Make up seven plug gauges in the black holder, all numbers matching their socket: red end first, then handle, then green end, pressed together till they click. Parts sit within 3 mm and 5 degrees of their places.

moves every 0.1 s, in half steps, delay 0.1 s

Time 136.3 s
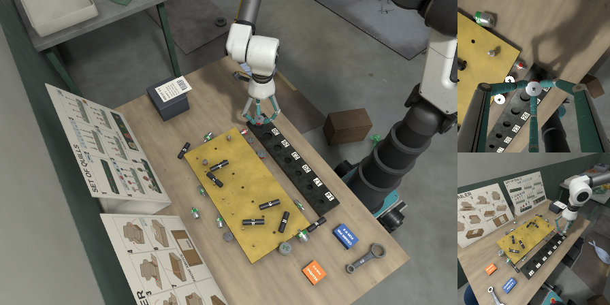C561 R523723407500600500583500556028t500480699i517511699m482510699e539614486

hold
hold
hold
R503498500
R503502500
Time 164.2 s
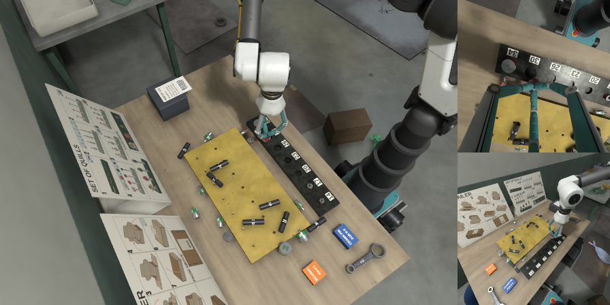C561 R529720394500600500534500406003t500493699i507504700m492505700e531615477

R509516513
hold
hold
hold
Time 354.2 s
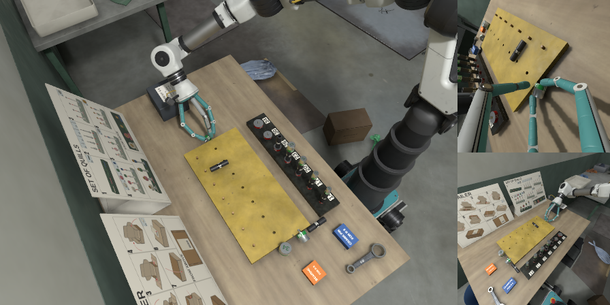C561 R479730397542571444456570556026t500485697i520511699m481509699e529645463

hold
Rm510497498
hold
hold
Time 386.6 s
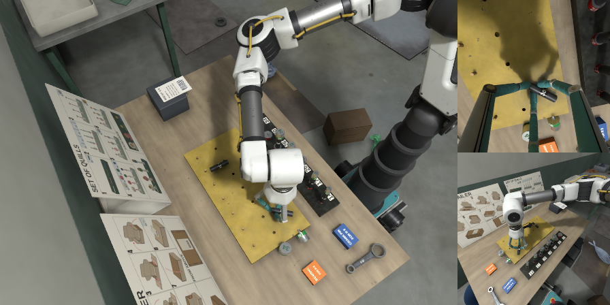C561 R531731328500600500597500476016t500486699i513507700m487507700e520647416

Rt500510496i486492494m515492494
hold
hold
R503488500t500509497i484492494m516492494
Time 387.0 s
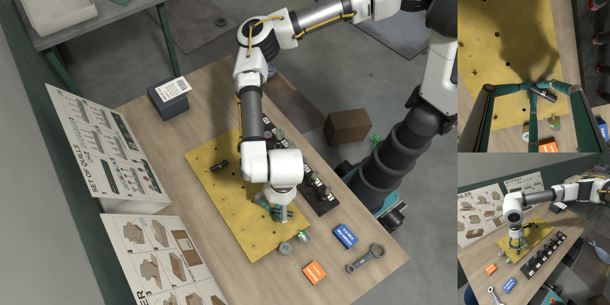C561 R531731328500600500597500476013t500488698i512506699m488506699e520647416

R503476500t500510497m517492494
R503450503501496501500
R502424509501488501500i483492493
R502390523500464500500
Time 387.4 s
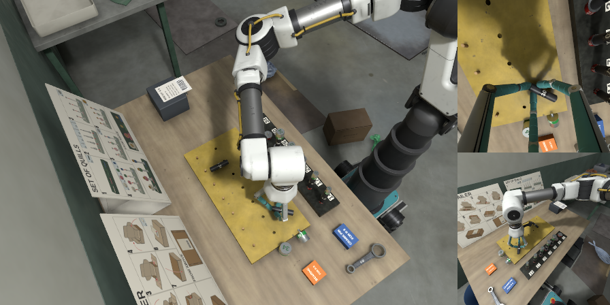C561 R531725329500600500598500478012t500489698i512506699m488506699e520644416

R502364538500436500500
R501352555500408500500e477416558
R502354568499388499500
R500374578490378495500
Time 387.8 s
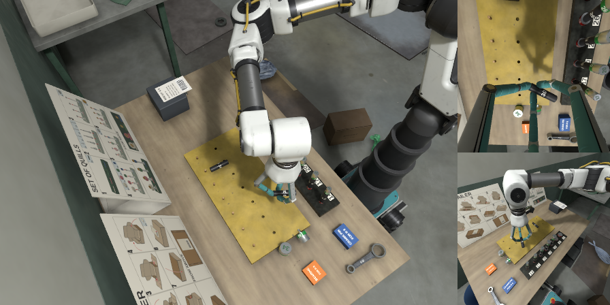C561 R530704336499600499598501520012t500489698i512506699m488506699e516632424

R498396585482376489500
R494422586468380483500
R492440585460384477500t500509497i482493493m518493493
R493458582453390472500
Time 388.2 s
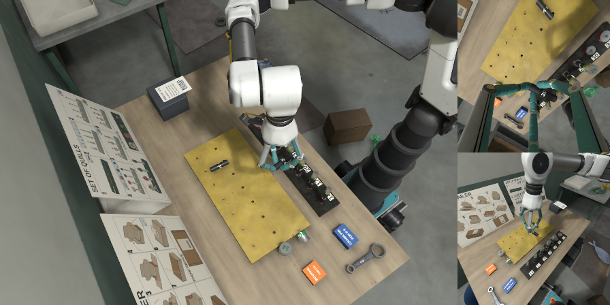C561 R530689349511599488564502577012t500489698i512506699m488506699e518627446

R491470580449394470500
R488480580445400469500
R488488583441406467500
R488498589434414468500
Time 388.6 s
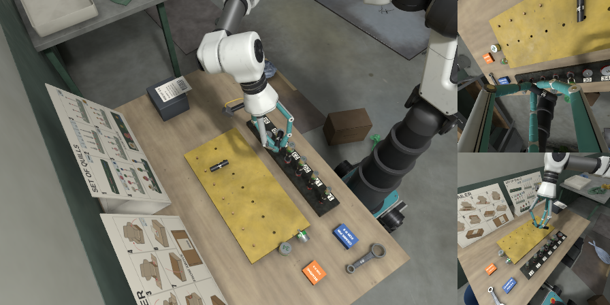C561 R530685361538589475516521597012t500489698i512506699m489506699e525629465

R488508594427420466500
R489522601417434467500
R491536604408446469500
R493552603401466473500
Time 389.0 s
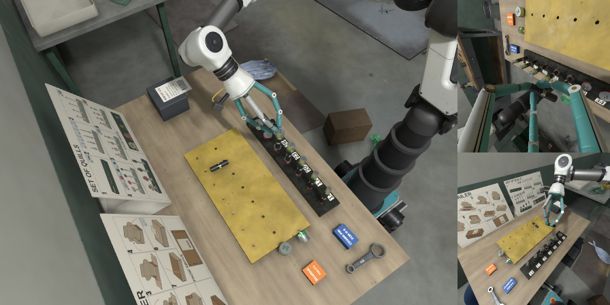C561 R530686376566565462487559580012t500489698i512507699m489506699e534633477

R497564599395486479500e555522561
R501578591397508484500t500508498i482494493m518493493
R502588584401524489500
R505596571414534494500
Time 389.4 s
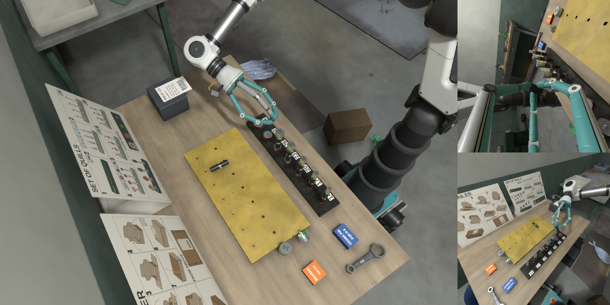C561 R530695389572529437494593535012t500489698i512507699m488506699e542636486

R504600558431536498500
R505588539453528499500
R506570524474518501500
R507540510487508501500
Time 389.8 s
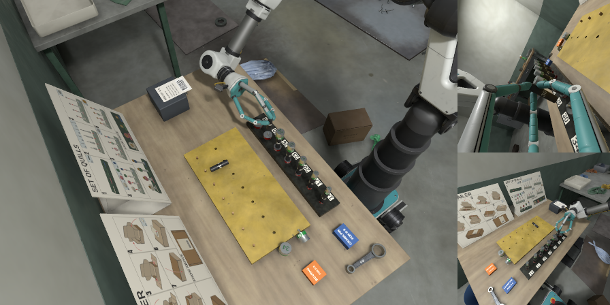C561 R529708396561505421499600505012t500489698i512507699m488506699e547646487

Rt500507498m518494494
R503504500499500501500
hold
hold
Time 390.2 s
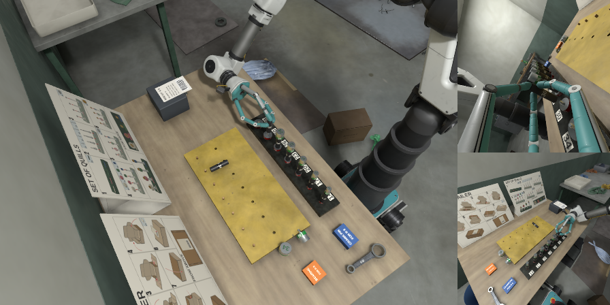C561 R529711397559503420498600502012t500489698i512507699m488507700e548649486

Ri482493493m519494493
R504500499
R503504500
R503508500
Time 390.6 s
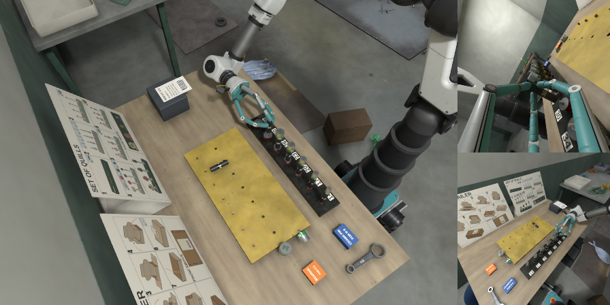C561 R529711397560503420498600503012t500489698i512507699m488507699e548649486

R503512500
R503512500
R504514499
R501512499
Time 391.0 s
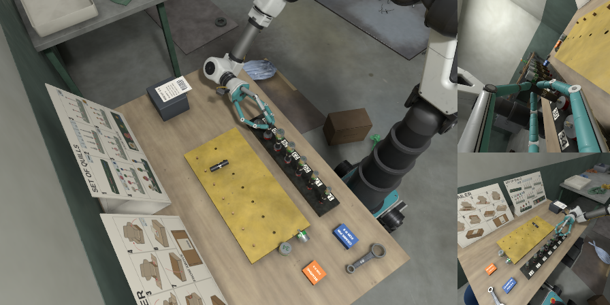C561 R529714397560503420498600503012t500489698i512507699m488507699e548651485

R501512499
R503512497500500503500
R504514499
R504514499
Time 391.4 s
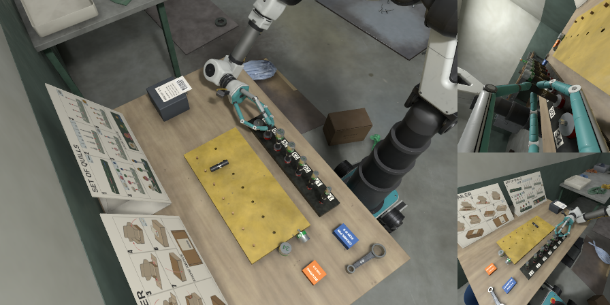C561 R529716397560504420497600503012t500489698i512507699m488507699e548653484

R503512500
R503514500t500507498i481494493
R503518500
R504520502
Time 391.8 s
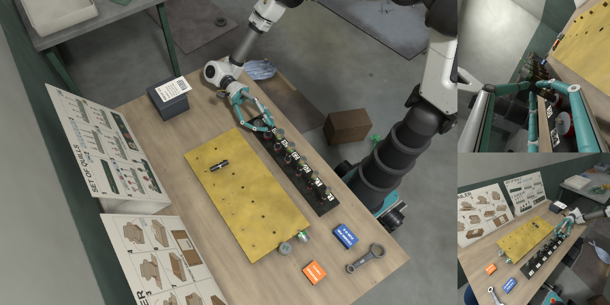C561 R529718396560503420497600502013t500485700i511504699m488504699e548654483

R504522502
R504524502503500500500
R504526502i483499494
R503494500503500500500t500517494i485496494m516497494
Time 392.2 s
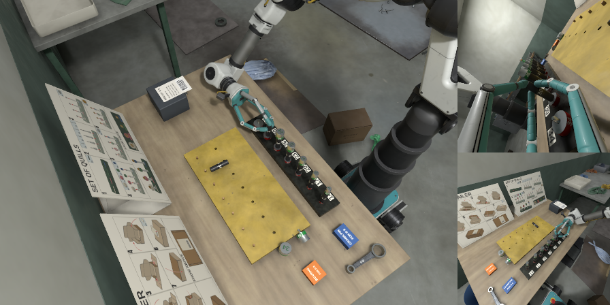C561 R529719397560502420498600501016t500480701i511500699m488500699e548656481

hold
hold
Rt500514496i483495493m517495493
hold
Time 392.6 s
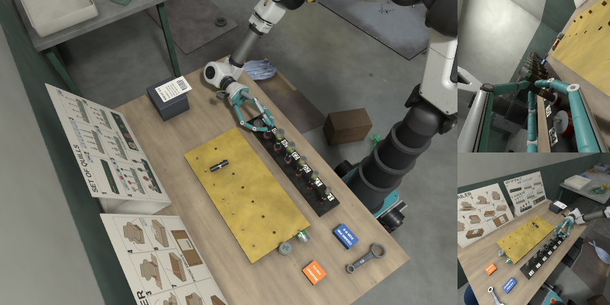C561 R529718397560503420498600502013t500485699i511503699m488502699e548655482

hold
R504498499t500506499i492497497m509497497
Rt500501500i500500501m500500501
R504496499t500499500i501500500m499501500
Rt500499500i501501500m499501500
Rt500498499i501501499m499501499
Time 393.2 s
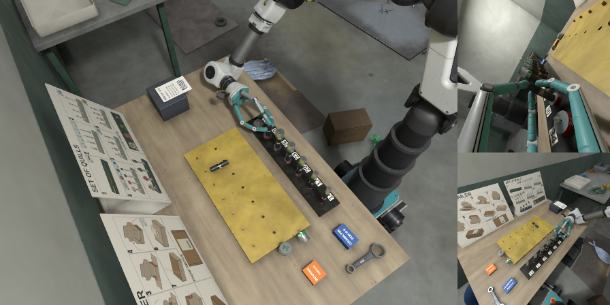C561 R529718397560503420497600502017t500483699i513503699m486503700e548655483

Rt500498500i502501500m498501500
Rt500493500i506505500m494505500
Rt500495500i505506500m495506500
Rt500498500m497506500
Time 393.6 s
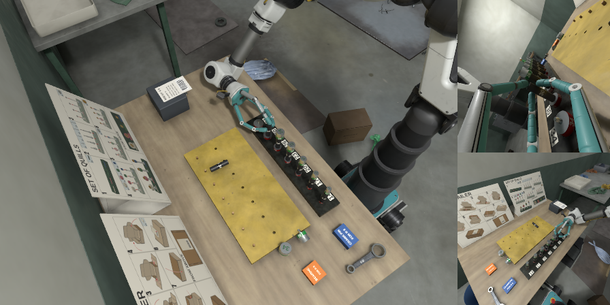C561 R529718397560503420497600502027t500478699i517507699m482506699e548654483

R503492500i501503500
R503480503
R500464506m500501500
R498450507
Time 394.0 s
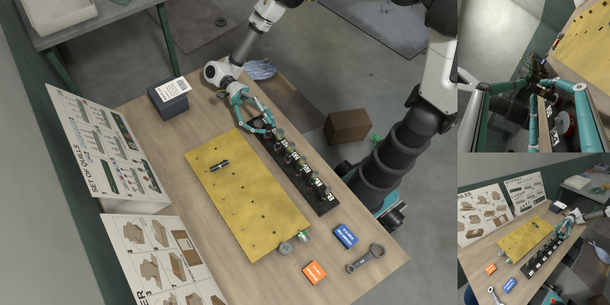C561 R529717397560503420497600502031t500477699i519511699m481510699e548653484

R499438501501500501500t500495500i505503500m495503500
R500426492504498502500
R508416464511490506500
R517406426522478515500m498501500
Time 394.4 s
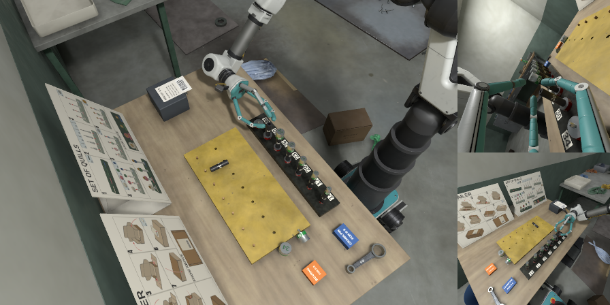C561 R529707397560505420497600504041t500473699i523513699m477513699e548645488

R526408391532468527500t500499500
R533420369542458538500
R535436359546456548500
R538452353547458555500e426502408
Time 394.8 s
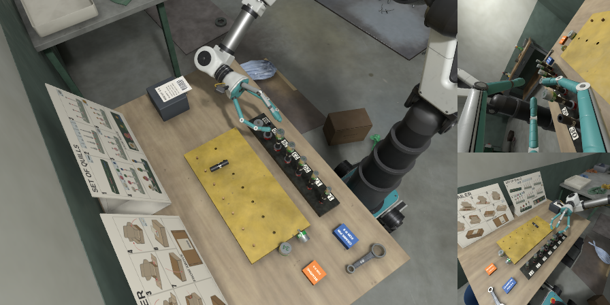C561 R533695381571527435481596519043t500472699i524514699m476514699e541640483

R540464349546464561500
R545472347546472566500
R548482344544482568500
R553492343544492570500
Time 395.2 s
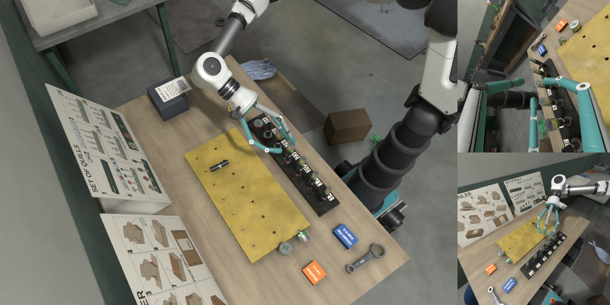C561 R539692359567563461447578534043t500472699i524514699m476514699e528641464

R554506344544506570500
R554516347543518572500
R554532350544528570500
R553548356544538568500e478464265
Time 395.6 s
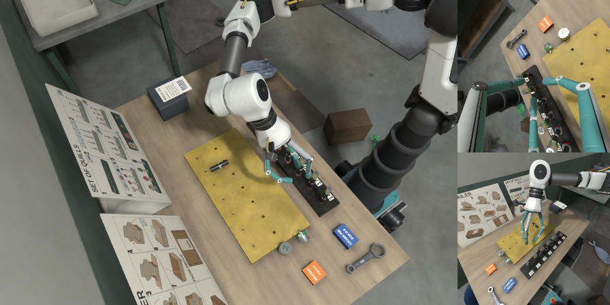C561 R546696336537590480425542551043t500472699i524514699m476514699e518637434

R550568361546544563500
R545586371548550559500
R539598390543546551500
R530602414532536539500
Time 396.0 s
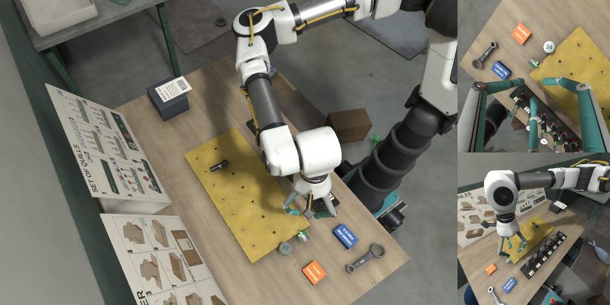C561 R550708315503600501432501574043t500472699i524514699m476514699e521635393

R522594443520524525500
R513578470
R506554486505506506500
hold
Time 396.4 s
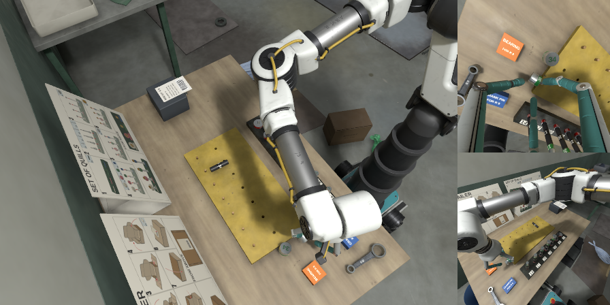C561 R553723306491599514444483581043t500472699i524514699m476514699e529639379

hold
R504502499
hold
hold
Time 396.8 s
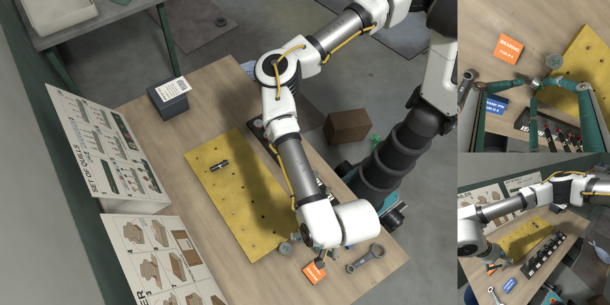C561 R553725306490598515444482581043t500472699i524514699m476514699e529640378

hold
R500500497497504500500
R497504497497508500500
R496510498497508500500
R497518500
R499524501
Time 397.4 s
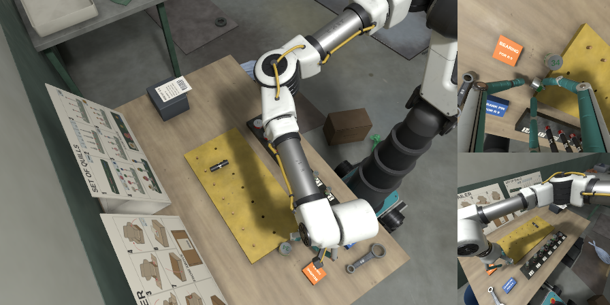C561 R552726306491599514447483583043t500472699i524514699m476514699e529641378

R500528503
R501526504
R501524504
R501520504
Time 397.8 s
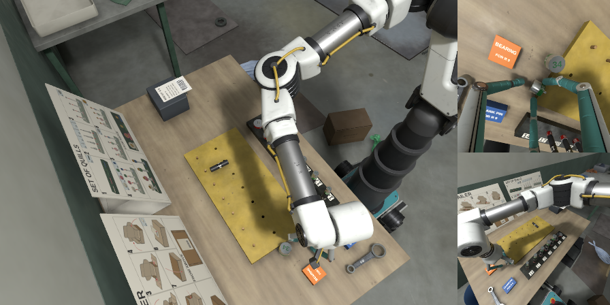C561 R552731306491599514447483583043t500472699i524514699m476514699e530643379

R500514503
R501508501
hold
hold
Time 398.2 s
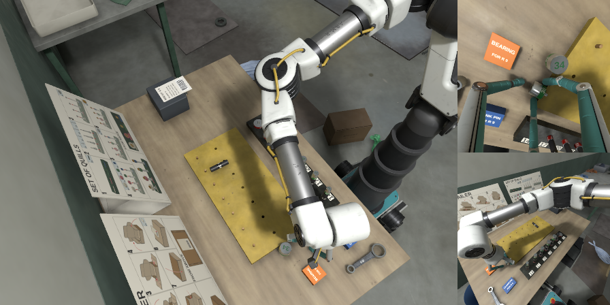C561 R551733307491599514447483583043t500472699i524514699m476514699e530644379

Rt500502500i498499500m502499500
Rt500504500i496498500m504498500
Rt500504500m504498500
Rt500504500i496498500m504498500
Rt500504500i496498500m504498500
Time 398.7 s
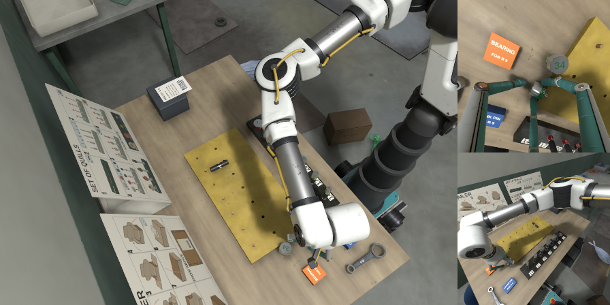C561 R551733307491599514447483583035t500476699i521512699m479512699e530644379

Rt500504500i501500500m504498500
Rt500504500i501501500m500501500
Rt500504500m499500500
Rt500504500
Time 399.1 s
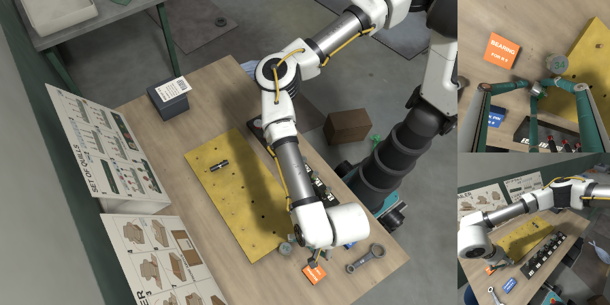C561 R552733307491599514447483583032t500481699i521512699m480512700e530644379

Rt500504500
Rt500504500
Rt500504500
Rt500504500
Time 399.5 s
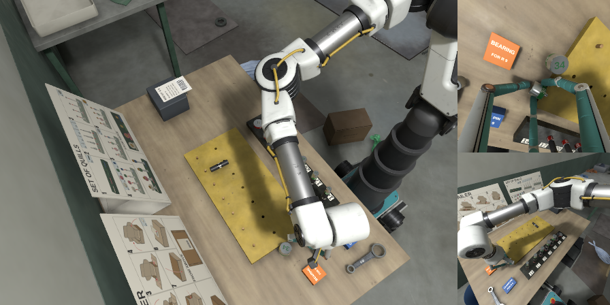C561 R551733307491599514447483583028t500486699i521512699m479511700e530644379

Rt500504500
Rt500504500
Rt500501499i497498499m504499499
Rt500505498i492495498m509495498
Rt500509496i487492496m514493495
Rm513493496
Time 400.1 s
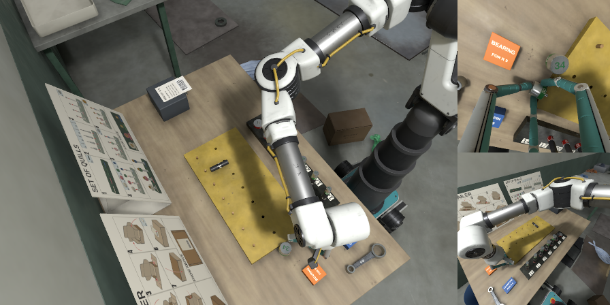C561 R552733307491599514447483583023t500490699i520511699m481510699e530644379

Ri488494496
hold
hold
R501484499
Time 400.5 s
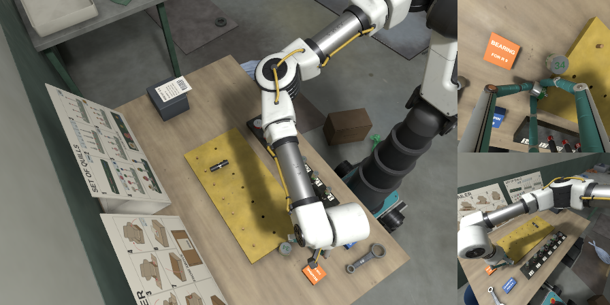C561 R552733307491599514447483583022t500491698i519510699m482510699e530644379

R501466501
R500440506
R499418514
R495388531
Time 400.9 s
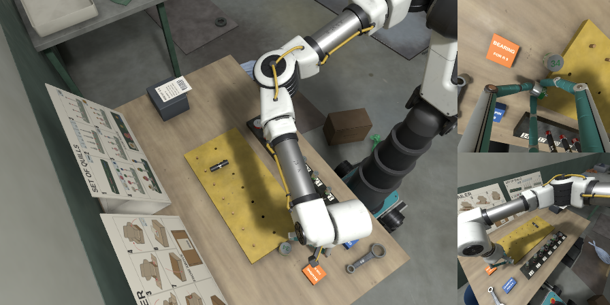C561 R551727307491599514447484583022t500491698i519511699m482510699e528641380

R489364550
R485352573501498499500
R479354594500494497500
R474370615492486491500
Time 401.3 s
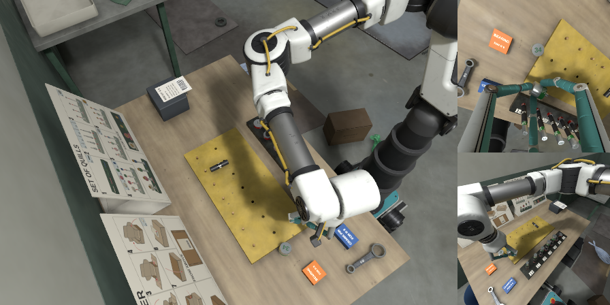C561 R549705317491599513446484583022t500491698i519511699m482510699e521630390

R467388631480474480500
R463414638466460466500
R460438638456450451500
R459458634448446439500
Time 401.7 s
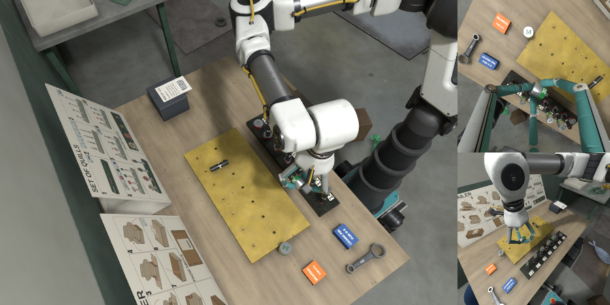C561 R544690337505600497431506572021t500491698i519511699m482510699e515626424

R457472629446450430500
R456486628446460428500
R456496628448474423500
R456508628448490423500t500506498i488494496m512493496
